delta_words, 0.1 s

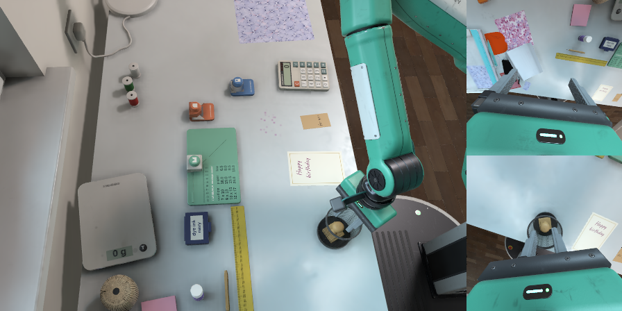R 273 834 260, -14 99 -9, -55 0 83, 31. L 53 635 -53, 0 100 0, -6 0 100, 110. Camera 1694, 3 90 44, 100 -3 0

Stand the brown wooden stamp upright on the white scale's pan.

R left 1 near 1 tipnear 1 tipleft 2 L right 0 tipaway 0
